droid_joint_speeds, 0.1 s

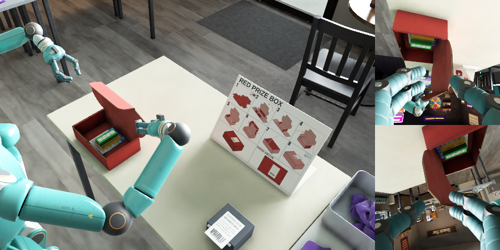R joints 51 51 -10 78 108 -86 -135, 545 -217 1036, 13 85 -52, -94 26 20, 33, tips 0 -26 145, 12 24 147, -12 24 147. L joints 49 68 -25 92 117 -71 -145, 509 224 1024, 16 -77 -61, 98 20 1, 33, tips 0 26 146, 12 -24 146, -12 -25 146. Torso joints 477. Base. Camera 37 -922 1913, 50 49 -72, 71 -70 2

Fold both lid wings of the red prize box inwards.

[0.06, 0.06, -0.09, 0.13, -0.12, 0.07, -0.45, 0.74, 0.000, 0.000, 0.000, 0.000, 0.000, 0.000, 0.000, 0.000, 0.000, 0.16, -0.19, -0.03, -0.21, -0.06, 0.04, -0.03, 0.74, 0.000, 0.000, 0.000, 0.000, 0.000, 0.000, 0.000, 0.000, 0.000, -0.003, 0.000, 0.000, 0.00]
